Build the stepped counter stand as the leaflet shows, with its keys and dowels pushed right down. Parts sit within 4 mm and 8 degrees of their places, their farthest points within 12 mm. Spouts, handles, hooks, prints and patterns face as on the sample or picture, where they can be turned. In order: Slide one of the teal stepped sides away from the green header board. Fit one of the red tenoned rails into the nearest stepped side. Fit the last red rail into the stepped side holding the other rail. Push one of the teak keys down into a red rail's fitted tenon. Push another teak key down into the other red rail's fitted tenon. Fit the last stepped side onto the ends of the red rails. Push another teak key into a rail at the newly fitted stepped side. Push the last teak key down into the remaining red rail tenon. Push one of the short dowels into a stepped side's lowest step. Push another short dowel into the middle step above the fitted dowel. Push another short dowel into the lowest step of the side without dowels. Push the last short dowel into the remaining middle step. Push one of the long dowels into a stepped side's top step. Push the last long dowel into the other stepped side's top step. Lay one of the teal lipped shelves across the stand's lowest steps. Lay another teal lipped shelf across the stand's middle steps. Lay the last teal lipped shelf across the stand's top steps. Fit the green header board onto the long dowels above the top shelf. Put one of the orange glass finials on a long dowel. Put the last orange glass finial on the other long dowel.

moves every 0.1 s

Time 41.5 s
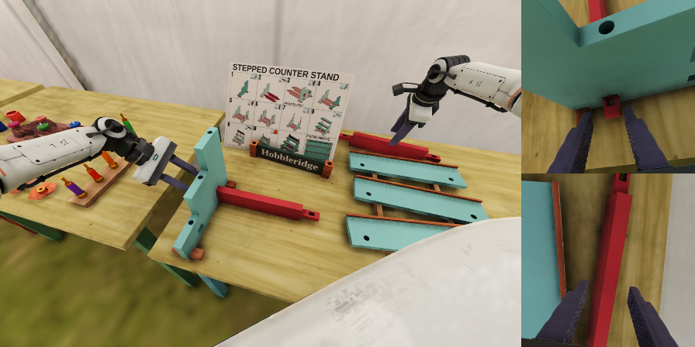C548 R627612390511596524539474588054e612537300 L453621342561579505473526407042e405543267 E477548

hold
hold
R501509501
R502519503
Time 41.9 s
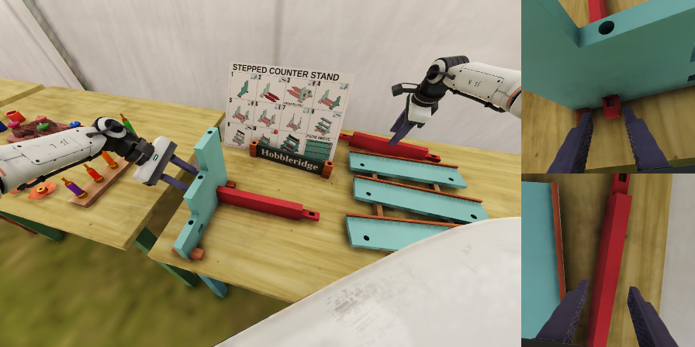C548 R627614391511596524539474588054e612538300 L453621342561579505473526407042e405544268 E477548

R503527505499501500500
R503530506
R502525506
R502517505
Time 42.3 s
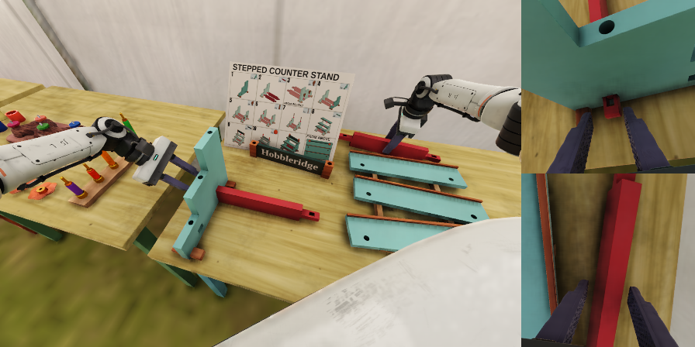C548 R628626393511597523540475588054e606543306 L453621342561579505473526407042e405543267 E477548

R501509502501500500500
hold
hold
R500499500500500500460
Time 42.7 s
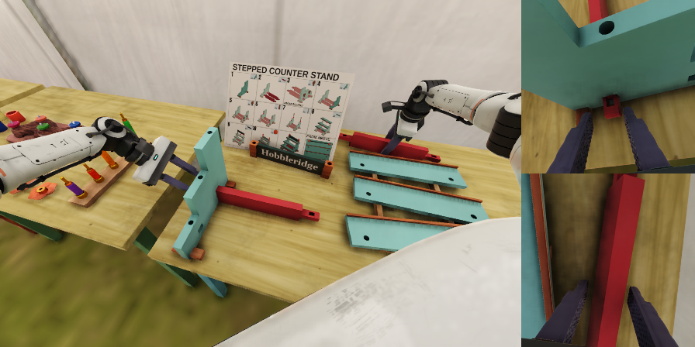C548 R628628393511597524540474588054e605545306 L453621342561579505473526407042e405543267 E477548

R500499500500500500460
R501500500500500500460
R501500500
R500500500500500500465
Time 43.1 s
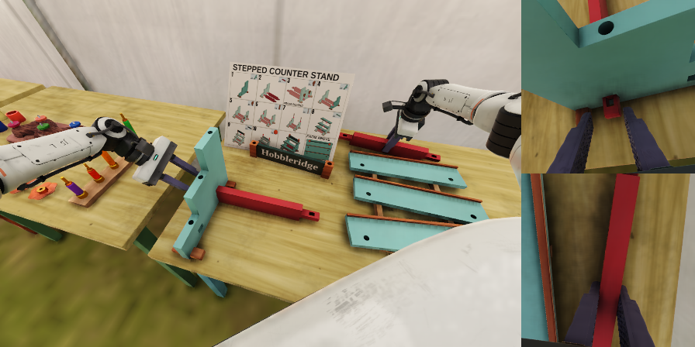C548 R629628393511597524540474588022e605545306 L453621342561579505473526407042e405544268 E477548

R500501501
hold
hold
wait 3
R500490501 L494497492497500499500
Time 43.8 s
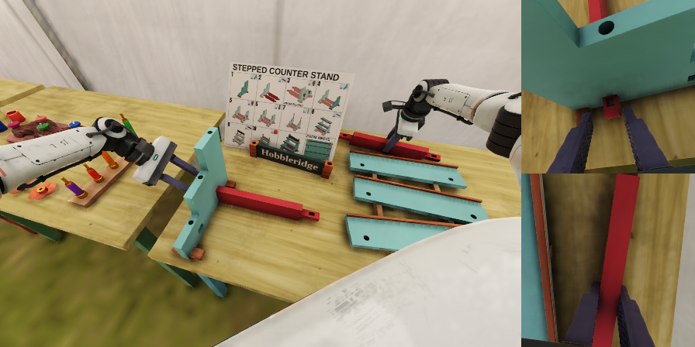C548 R628627393511597523540474588022e605544306 L453621341561579505473526407042e405543267 E477548

R500478499 L488494482494501498500
R500468491499500500500 L483493468490502496500
R499465480498499501500 L482495456487502495500
R497471465497498502500 L486502451486501495500
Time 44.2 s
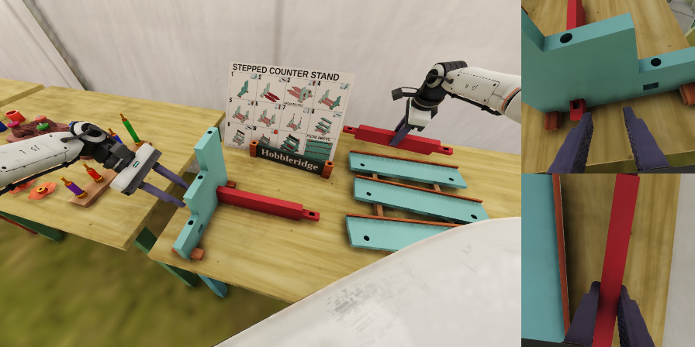C548 R628614387510597521539476589022e612539301 L446619326565576491473512405042e398542263 E477548

R493479453496497502500 L492508452486501496500e482502484
R488485448496497502500 L500512462489501497500e490501490
R481489449495497503500 L506513474494500498500
R475491451495498503500 L510514485497500499500
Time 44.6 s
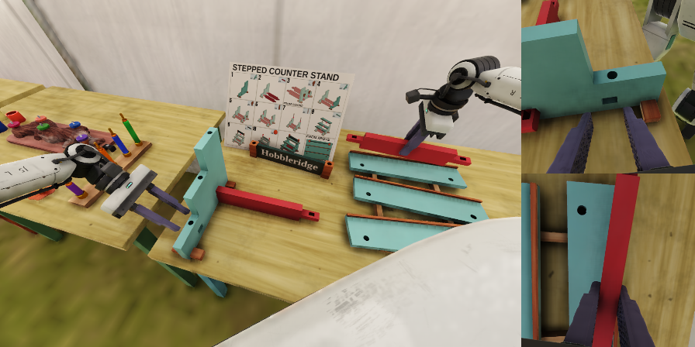C548 R621609365507598516536483592022e625538282 L446625311568571481473501404042e392543257 E477548

R469492453495498502500 L510513493
R464492457495498502500 L507508498
R461493460496498502500
R458494463496498501500e503504488
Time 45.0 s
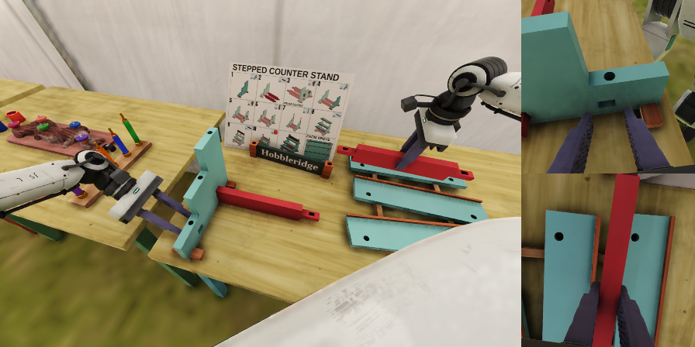C548 R606606347505599511534488593022e630540270 L449627310568571481473500404042e392545257 E477548

R456495466496498501500e502504494
R454495468497498502500e500502499
R453497469497498502500
R452498471497499501500
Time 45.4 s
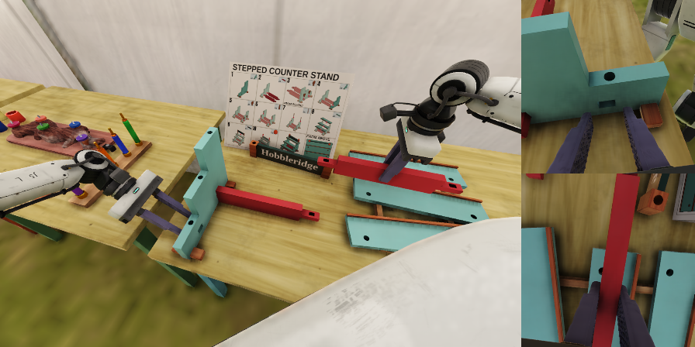C548 R586604334503600508531492595022e631541269 L449627311568571481473500404042e392545258 E477548

R451499472497499501500
R450499473
R450500473498499501500
R450502474498499502500
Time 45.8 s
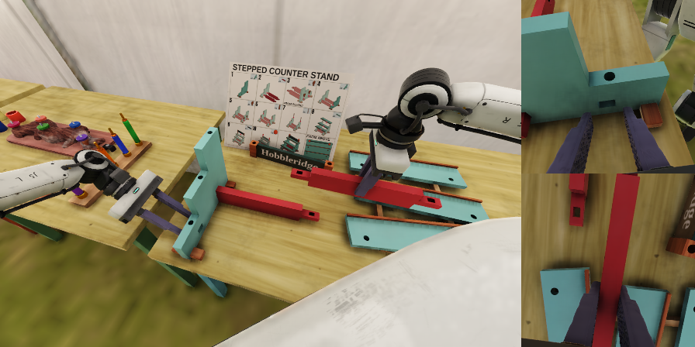C548 R564604322503600505531494595022e627538278 L449627311568571481473500404042e392545258 E477548

R450503475498499502500
R450504476498499501500e475490538
R451506476498498501500e470488540
R451507476498499501500 L500500500
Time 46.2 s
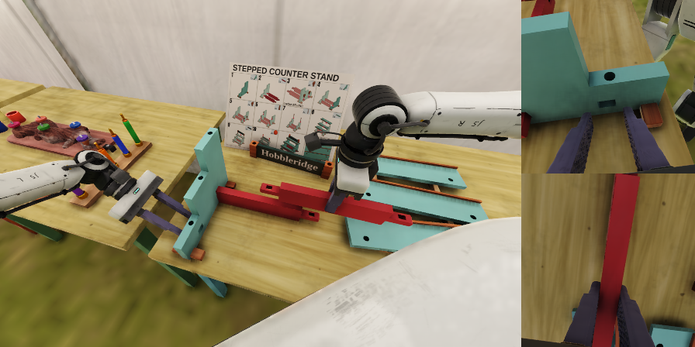C548 R543608312502600503529497596022e617535294 L449628310568571481473500404042e392545258 E477548

R451509475498499501500
R451511476
R452512476499499501500e448497536
R453515476e444500531
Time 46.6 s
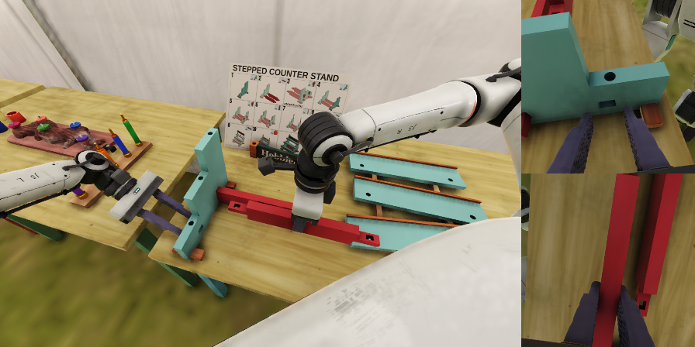C548 R521613302502600501528498596022e596533312 L449628311568571481473500404042e392545258 E477548

R455520477499499501500
R462524481
R471526485499500501500
R484526491
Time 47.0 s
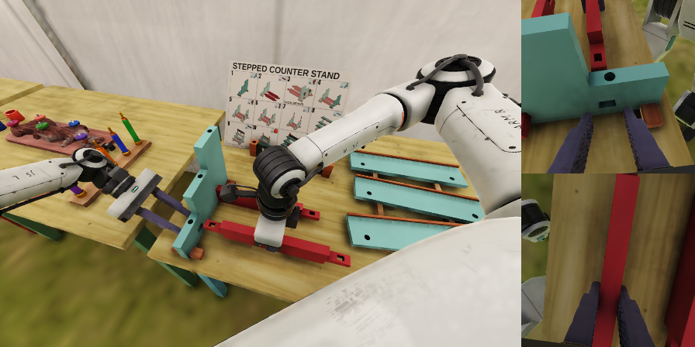C548 R507622294501600500528499596022e575537321 L449626311568571481473500404042e392544257 E477548

R495521497
R500511500
hold
R500499501
hold
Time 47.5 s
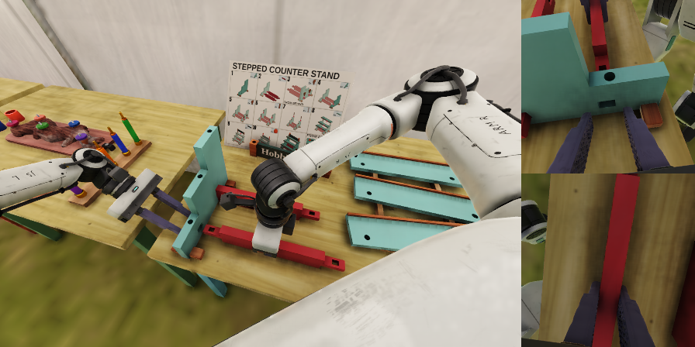C548 R506627294501600500528500596022e573541322 L449626311568571481473500404042e392544257 E477548

R499499500
R495499501 L503501499
R490500503 L506501498
R489500503 L506501498
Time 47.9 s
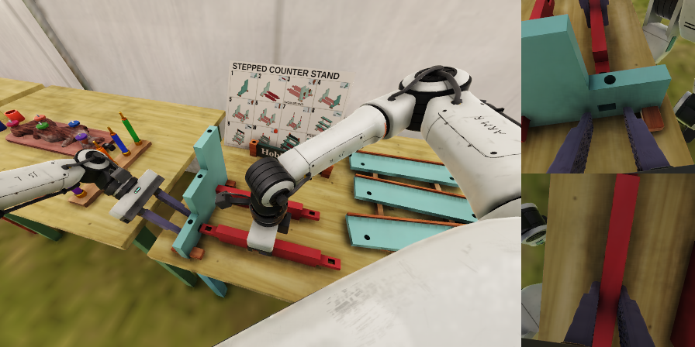C548 R503627295500600500528500596022e570541322 L450626310568571481473500404042e392544257 E477548

R490500503499500500500 L505501498
R488500503 L507500498
R485500504 L509499498
R483500505 L509499497
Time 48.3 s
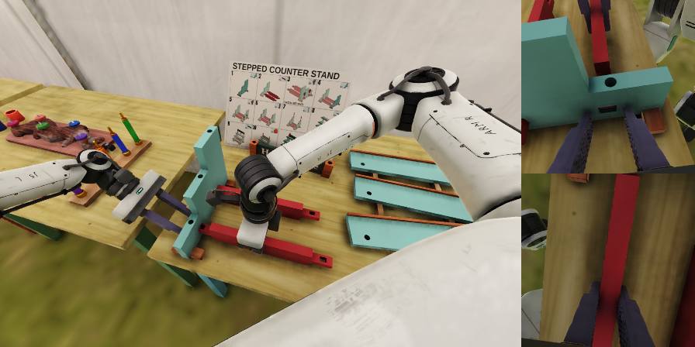C548 R498627296500600499528501596022e567541323 L451627310567572481473500404042e392544257 E477548

R482500506 L508500497
R481500506
R480500506
R481500505
